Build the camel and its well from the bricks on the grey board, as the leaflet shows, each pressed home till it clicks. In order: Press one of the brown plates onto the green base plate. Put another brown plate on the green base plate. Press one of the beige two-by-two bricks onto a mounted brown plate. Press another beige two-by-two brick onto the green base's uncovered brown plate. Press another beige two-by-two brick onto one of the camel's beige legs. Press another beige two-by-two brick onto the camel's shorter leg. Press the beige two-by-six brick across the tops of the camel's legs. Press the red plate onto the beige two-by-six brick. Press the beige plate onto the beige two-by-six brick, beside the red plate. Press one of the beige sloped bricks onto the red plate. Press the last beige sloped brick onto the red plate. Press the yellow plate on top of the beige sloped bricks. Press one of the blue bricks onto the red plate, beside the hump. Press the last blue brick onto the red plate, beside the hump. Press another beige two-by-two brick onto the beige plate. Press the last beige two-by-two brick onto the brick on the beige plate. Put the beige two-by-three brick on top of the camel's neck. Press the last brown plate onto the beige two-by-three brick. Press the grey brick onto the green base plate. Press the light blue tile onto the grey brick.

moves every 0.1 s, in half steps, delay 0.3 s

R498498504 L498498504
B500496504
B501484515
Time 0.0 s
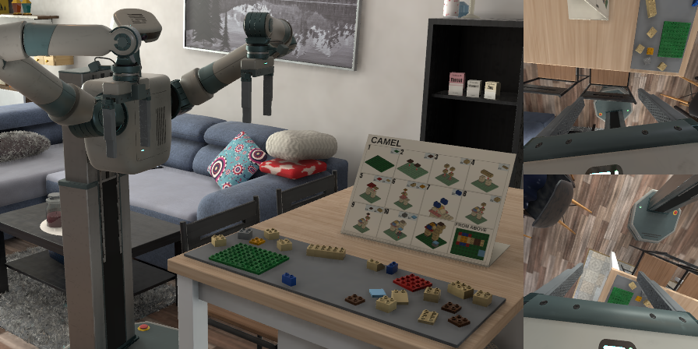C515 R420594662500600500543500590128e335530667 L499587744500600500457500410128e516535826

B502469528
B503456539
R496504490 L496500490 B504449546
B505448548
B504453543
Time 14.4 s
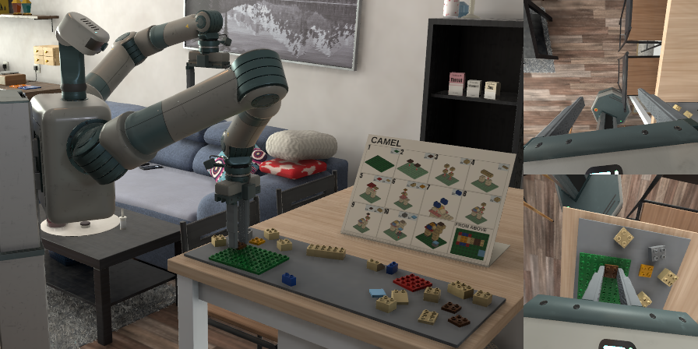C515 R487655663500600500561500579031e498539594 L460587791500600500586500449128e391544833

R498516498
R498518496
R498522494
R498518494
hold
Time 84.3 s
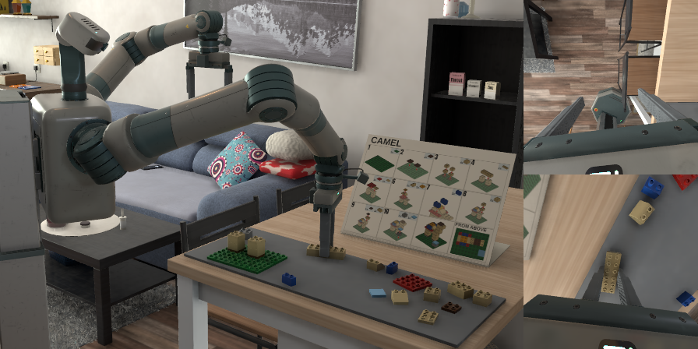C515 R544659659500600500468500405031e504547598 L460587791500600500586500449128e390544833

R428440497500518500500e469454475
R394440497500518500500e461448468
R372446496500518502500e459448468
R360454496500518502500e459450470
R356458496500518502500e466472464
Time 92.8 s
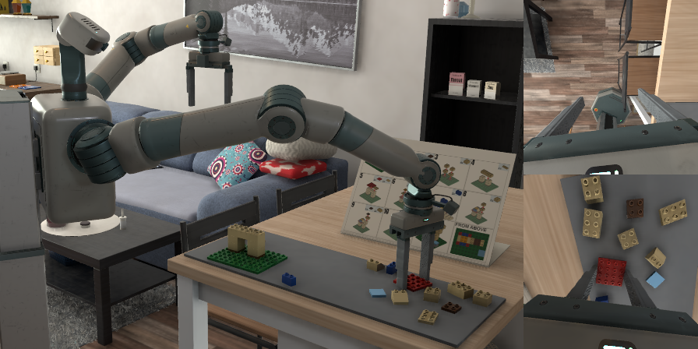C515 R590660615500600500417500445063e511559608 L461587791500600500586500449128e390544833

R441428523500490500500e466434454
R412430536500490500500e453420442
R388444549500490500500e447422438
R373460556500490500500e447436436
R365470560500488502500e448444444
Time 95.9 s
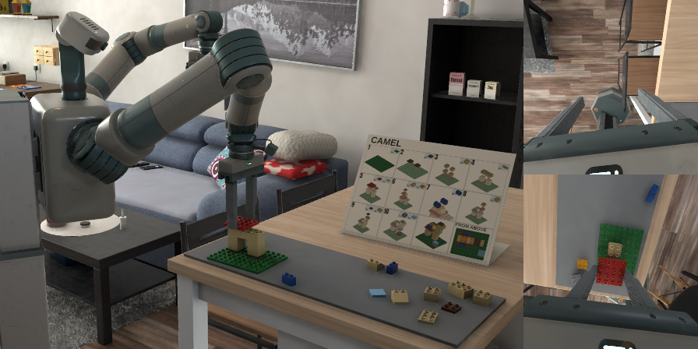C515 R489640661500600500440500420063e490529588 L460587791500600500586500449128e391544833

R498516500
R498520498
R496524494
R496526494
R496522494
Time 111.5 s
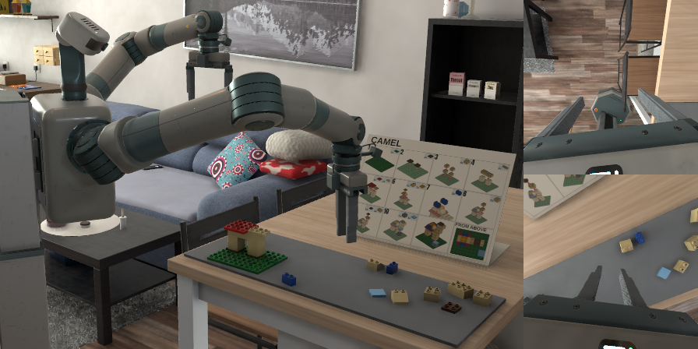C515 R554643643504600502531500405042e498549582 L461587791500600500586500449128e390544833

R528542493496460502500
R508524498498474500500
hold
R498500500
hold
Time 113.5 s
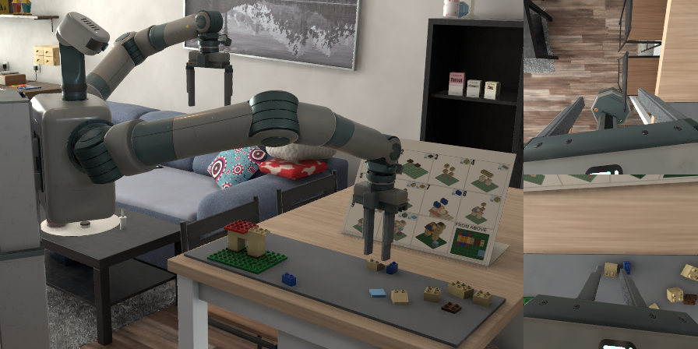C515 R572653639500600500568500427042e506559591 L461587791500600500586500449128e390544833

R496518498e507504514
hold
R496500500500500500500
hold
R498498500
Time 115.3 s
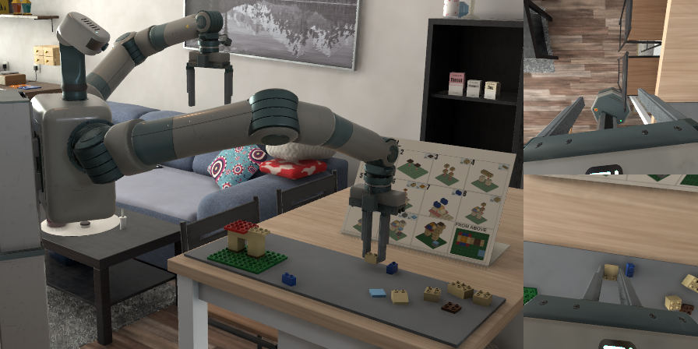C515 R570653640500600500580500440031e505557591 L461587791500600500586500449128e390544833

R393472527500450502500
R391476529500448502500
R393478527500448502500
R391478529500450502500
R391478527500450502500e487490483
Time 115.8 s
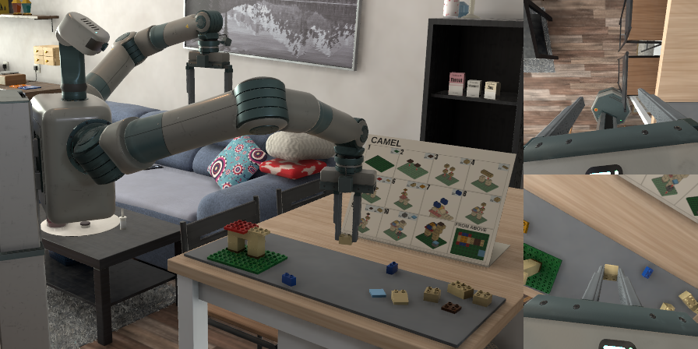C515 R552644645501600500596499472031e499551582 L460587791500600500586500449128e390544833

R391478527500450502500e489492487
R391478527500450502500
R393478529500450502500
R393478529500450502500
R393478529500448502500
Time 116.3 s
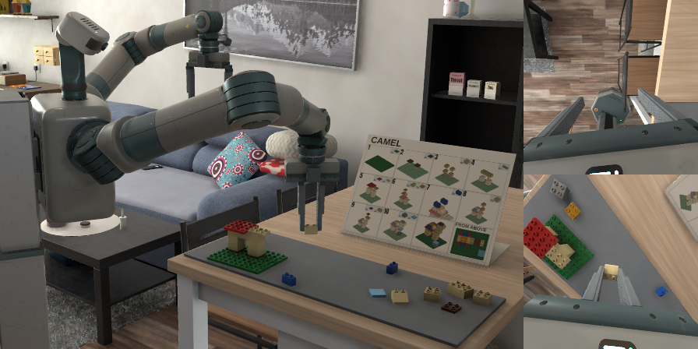C515 R530639651501600500600499508031e494547577 L460587791500600500586500449128e391544833

R393478527500448502500
R391480527500450502500e501482516
R393484527500450502500e503482522
R395490527500450502500e507482528
R409500524500450502500e511486530
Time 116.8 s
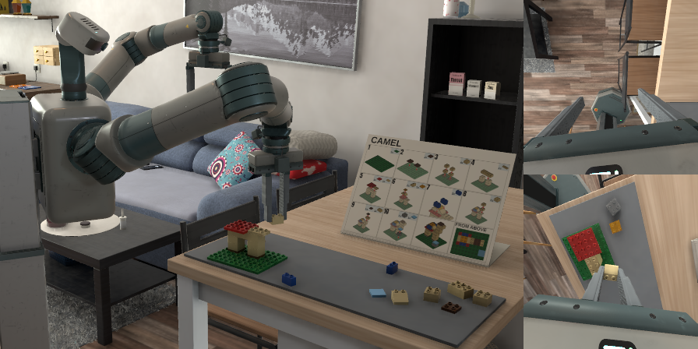C515 R508635657501600500590500544031e492543577 L460587791500600500586500449128e391544833

R429512517500450502500
R454522510500458502500
R476524505
R490518502502488500500
hold
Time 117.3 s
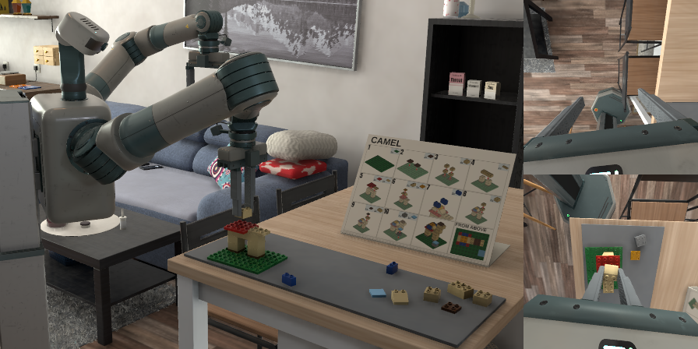C515 R489634662500600500569500572031e493539582 L460587791500600500586500449128e391544833

hold
R498498500500500500500
R498498500
hold
hold
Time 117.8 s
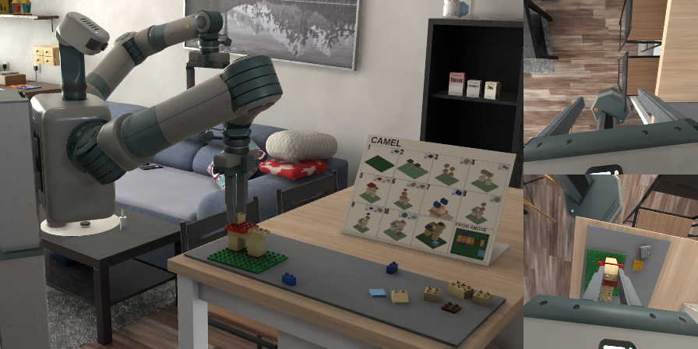C515 R486637663500600500560500580031e495541584 L461587791500600500586500449128e391544833

R498500498
R496502498
R496506498
R496508500
R498512500
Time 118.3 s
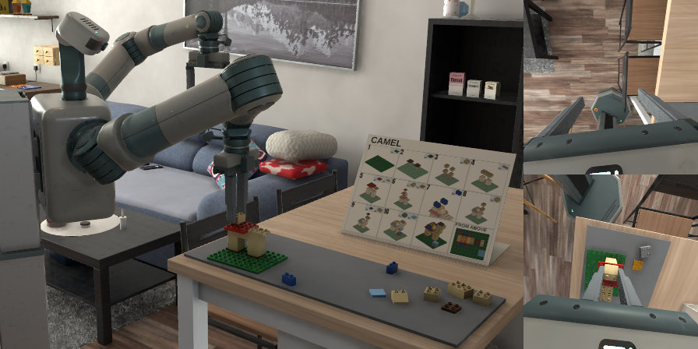C515 R486637663500600500560500580031e495540584 L460587791500600500586500449128e391544833

R498514498
R498518496
R496522494
R496522494
R496516494
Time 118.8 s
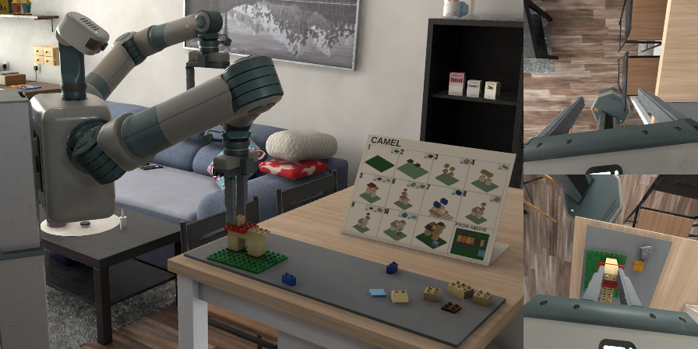C515 R486639663500600500560500580031e495541585 L460587791500600500586500449128e391544833

R498508496
R498500498
hold
hold
hold
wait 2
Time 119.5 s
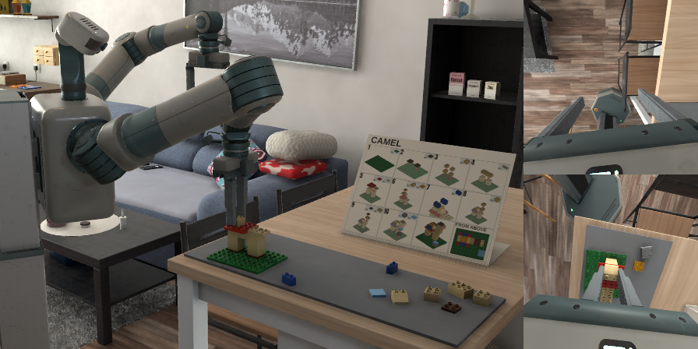C515 R486640663500600500560500580031e495541585 L460587791500600500586500449128e391544833

R498498498500500500516
hold
hold
hold
R504492494500504500500
R519480483500514500500
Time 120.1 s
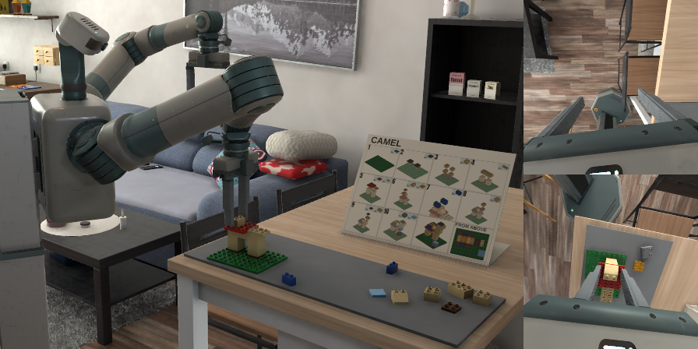C515 R486640663500600500560500580047e495541584 L461587791500600500586500449128e391544833

R544476466500522500500e482518453
R571480443500528500500
R593494426500530500500
R608506415500530500500
R614512411498530500500
R616514409498530498500e477552441
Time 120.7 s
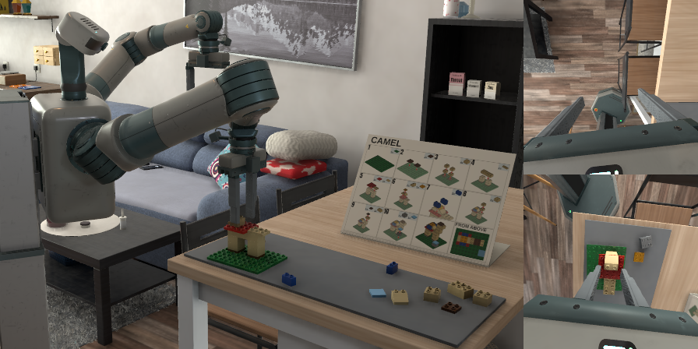C515 R492637659500600500567500574047e492543578 L460587791500600499586500449128e391544833

R616514409498530498500e480546451
R616516409498530498500e486544461
R616516409498530498500e491538472
R616516409498530498500e497532482
R616514409498530498500e500524490
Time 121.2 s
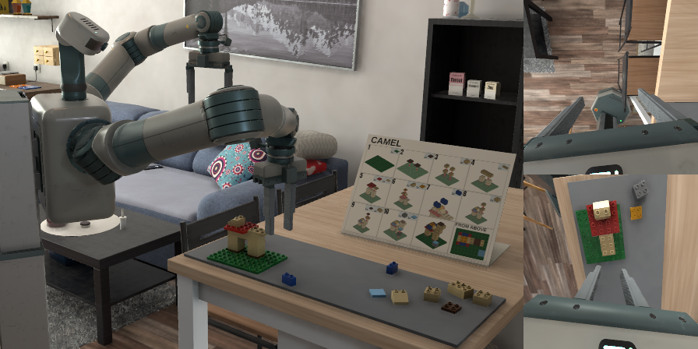C515 R515639641499600501582500558047e486554562 L461587791500600500586500449128e391544833

R616514409498528498500
R618514409498528498500
R618514409498530498500
R618516409498530498500
R616516411498530496500e534494542
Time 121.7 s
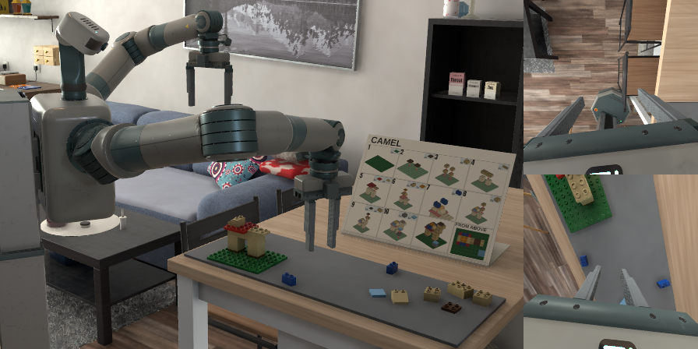C515 R538642622499600501592501539047e485560558 L461587791500600500586500449128e391544833

R616516413498530496500e540492552
R612520417498530496500e547492564
R597526428498528496500e547504562
R576534445498528496500e545512558
R550532466498524496500e536512546
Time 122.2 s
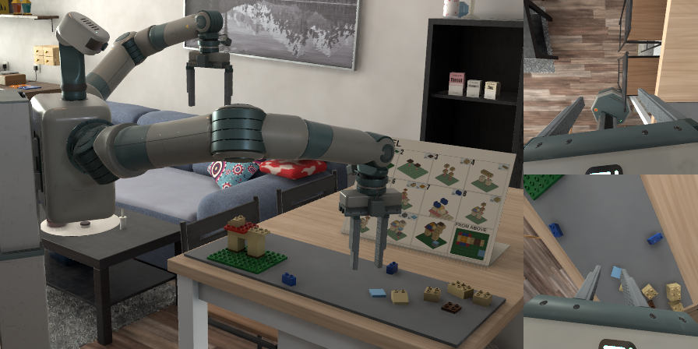C515 R562646603499600501598501519047e490561563 L461587791500600500586500449128e391544833

R525522483
hold
hold
hold
hold
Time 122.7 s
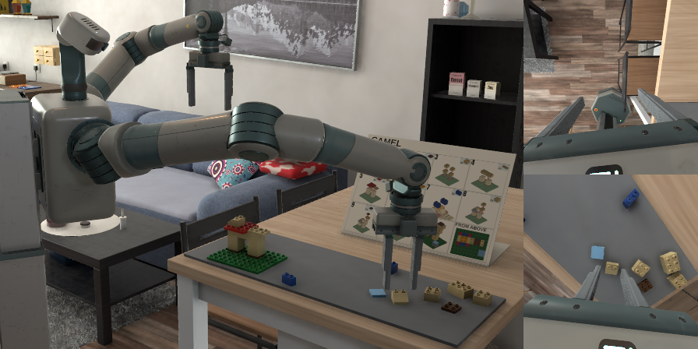C515 R577653592499600500600501501047e497562573 L461587791500600500586500449128e390544833

hold
hold
R498512500e511502515
R496526500e515500521
R496532500e515506519
R496528500
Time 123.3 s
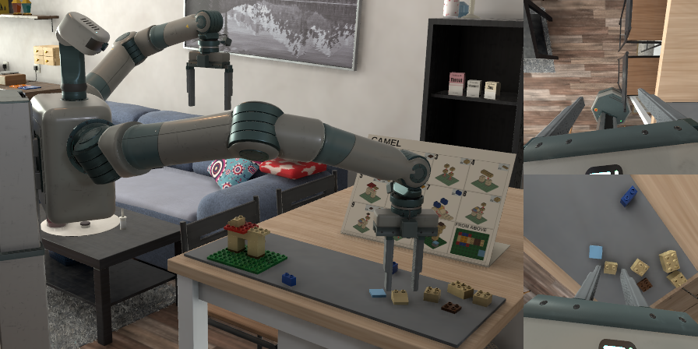C515 R578653592500600500600500500047e497562573 L461587791500600500586500449128e390544833

R496516500500502500500
hold
hold
hold
R498496502500500500460
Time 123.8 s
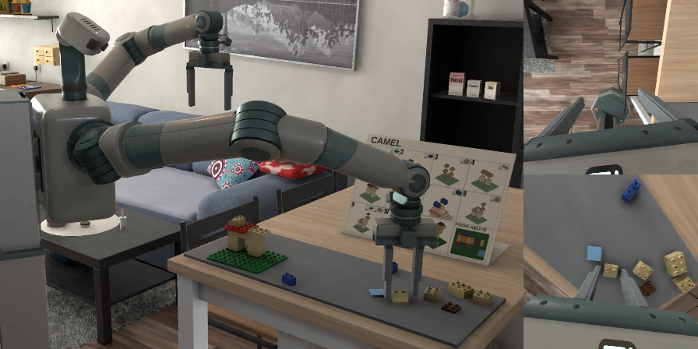C515 R577659592500600500600500500047e498562575 L461587791500600500586500449128e390544833

R498498502500500500460
R498498502500500500460
R498498500500500500490
R496494502500500500490
R492478506500500500490
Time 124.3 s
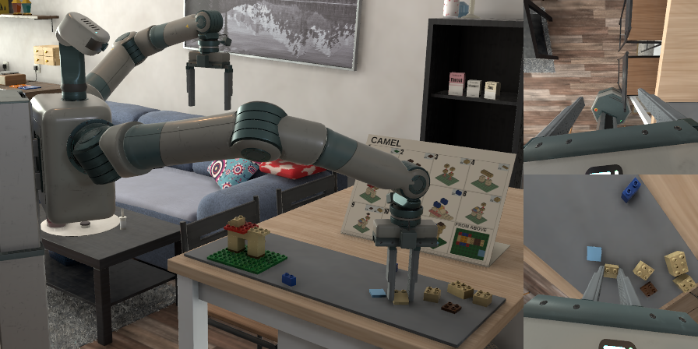C515 R577659592500600500600500499031e499562575 L461587791500600500586500449128e390544833

R481458513500498500500
R457446530500488500500
R430444549500480500500
R407452568500472500500
R394460577500468500500
R388466583500468502500
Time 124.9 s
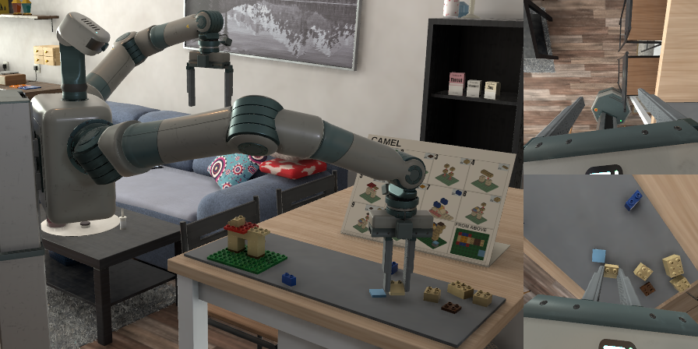C515 R574653595500600500600500502031e497559573 L461587791500600500586500449128e391544833

R386470585500468502500e467472475
R386470585500468502500
R386470585500466502500
R386470585500466502500
R384470585500468502500
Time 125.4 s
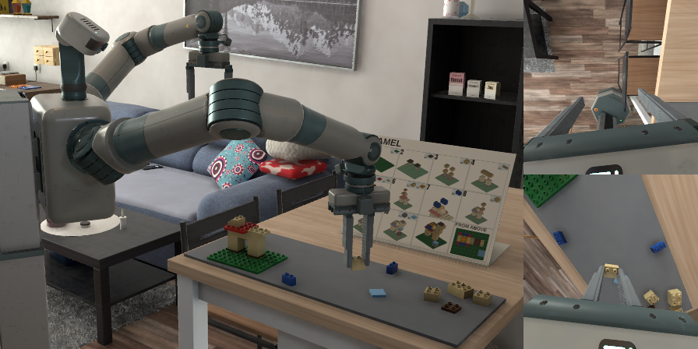C515 R555646609501600500598499522031e487550566 L460587791500600500586500449128e391544833

R384472585502468502500
R386472585502468502500
R386472585500468502500e503468526
R386472585500468502500e506464534
R386470585500466502500
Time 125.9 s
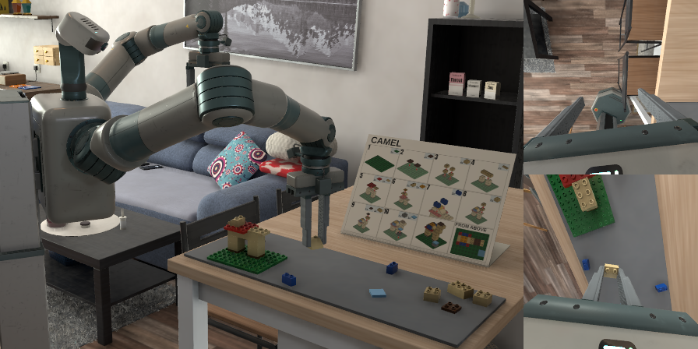C515 R530640629501600500589499546031e483544564 L461587791500600500586500449128e391544833

R386472585502466502500
R390476583502466502500
R394484579502468502500
R413502566500468502500
R434516549500470502500
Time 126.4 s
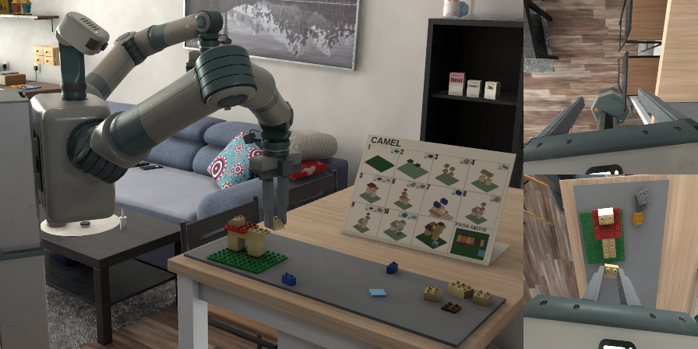C515 R508634646501600500576499565031e483535571 L461587791500600500586500449128e391544833

R461524528500478502500
R479522513502488502500
R492514504
hold
hold
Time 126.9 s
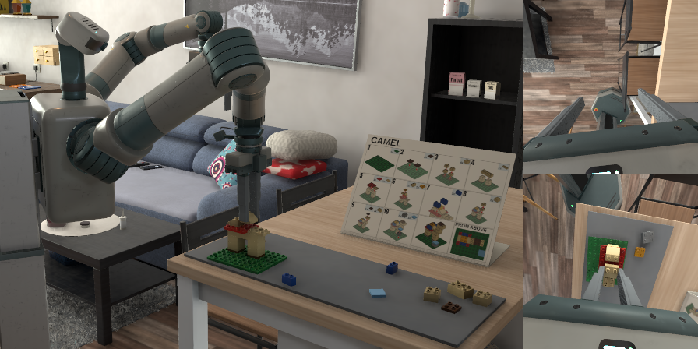C515 R494636657501600499561500579031e486529582 L460587791500600500586500449128e391544833

hold
hold
R496502502
R494504502
R492504504
R494504502
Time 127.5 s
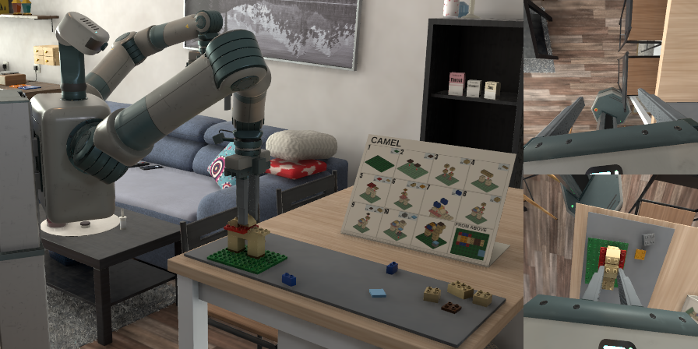C515 R493637658500600500560500580031e487529583 L460587791500600500586500449128e391544833

hold
R496504500
R496508500
R496514498
R496520496
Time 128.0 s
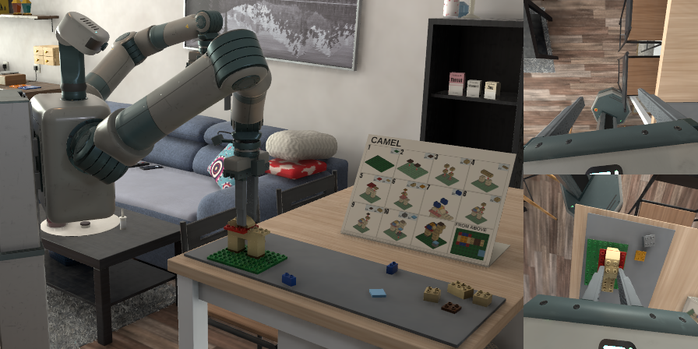C515 R492638658500600500560500580031e488529584 L460587791500600500586500449128e391544833

R496526494
hold
hold
R498508498
R498500500
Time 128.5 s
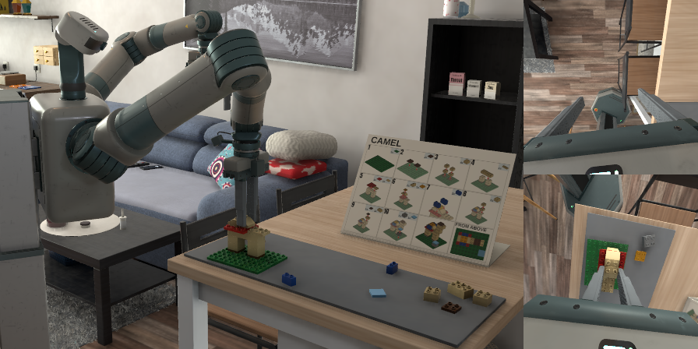C515 R492639658500600500560500580031e488529585 L460587791500600500586500449128e391544833

R498498500
hold
hold
hold
R498498500500500500516
hold
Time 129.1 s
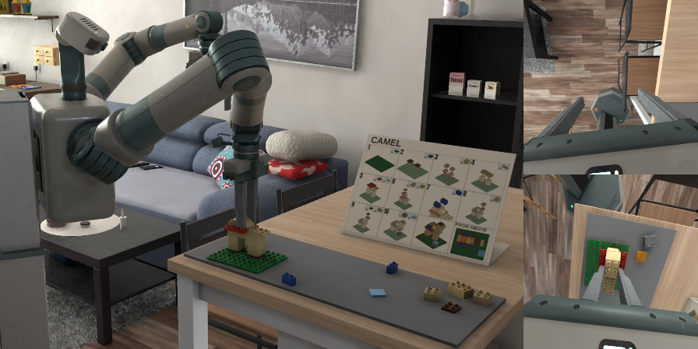C515 R492640658500600500560500580031e488530585 L461587791500600500586500449128e391544833

hold
hold
R498486500
R498466500
R502440508
R505416522
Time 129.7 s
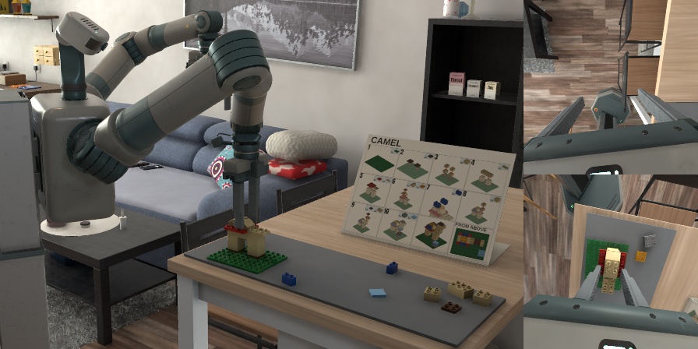C515 R492640658500600500560500580047e488530585 L460587791500600500586500449128e391544833

R512428549e497474532
R521468577e537504564
R526522593e574544585
R530564597e586558600
R524590583e576558597
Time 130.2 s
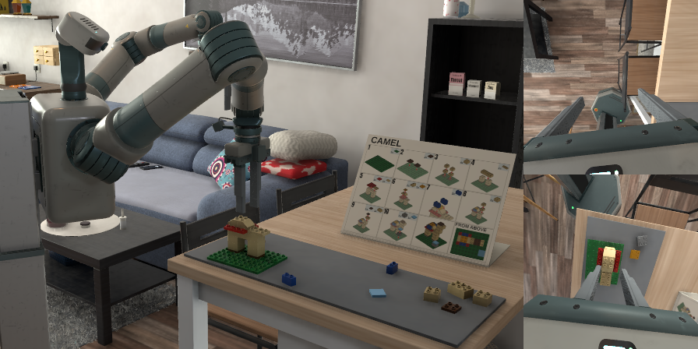C515 R493628662500600500560500580047e485525585 L460587791500600500586500449128e391544833

R517606561
R508604538
R503592520
R500568508
hold
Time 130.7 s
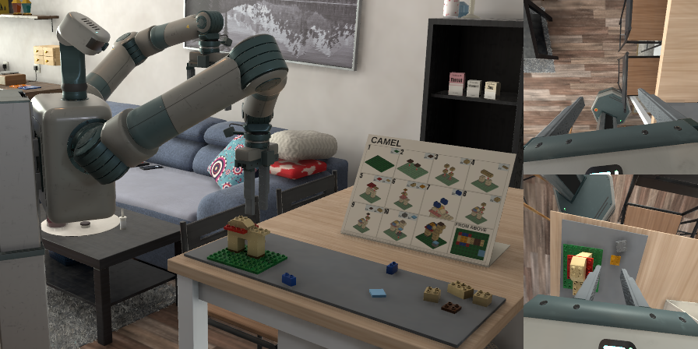C515 R499637678500600499560501580047e499533604 L461587791500600500586500449128e391544833

hold
hold
hold
hold
hold
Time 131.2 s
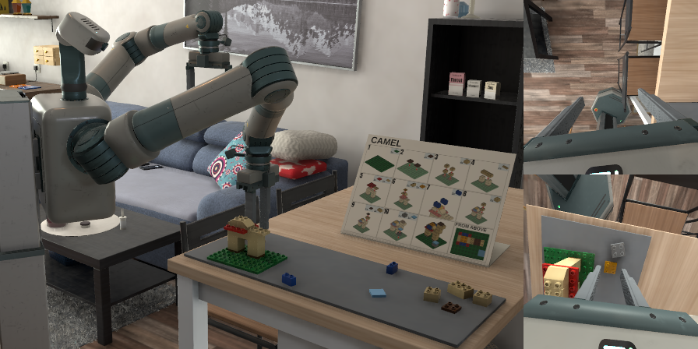C515 R500653682500600499560500580047e504539611 L461587791500600500586500449128e390544833

R500500498
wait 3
R498518498
R496536498
R496544498
R496536498
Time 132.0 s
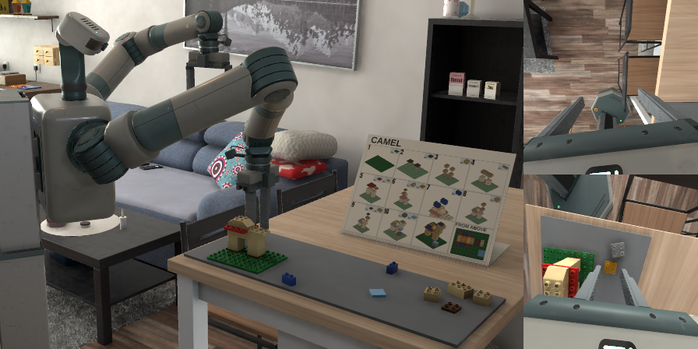C515 R500653682500600500560500580047e504539611 L460587791500600500586500449128e390544833

hold
hold
hold
R498500498
hold
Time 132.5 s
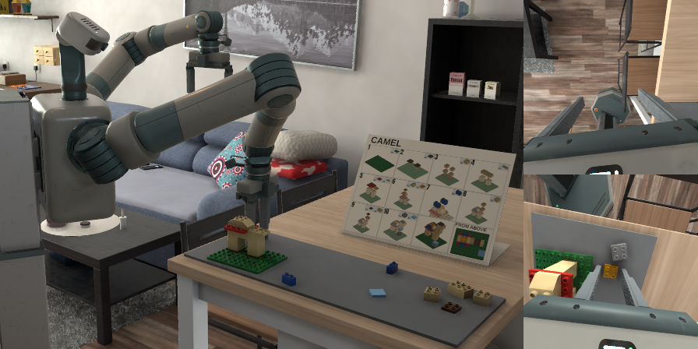C515 R499660682500600500560500580047e506543613 L461587791500600500586500449128e391544833

hold
R500498498500500500460
R500498498500500500460
R498498498500500500469
hold
R498486500
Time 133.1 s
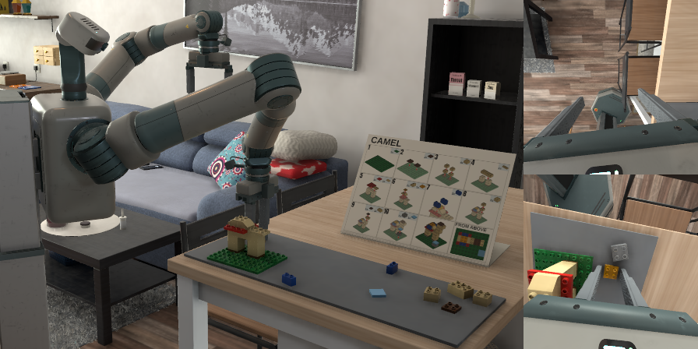C515 R499660682500600500560500580031e506543613 L460587791500600500586500449128e390544833

R498462500e493488486
R498430498
R496398494
R489380477
R478374457
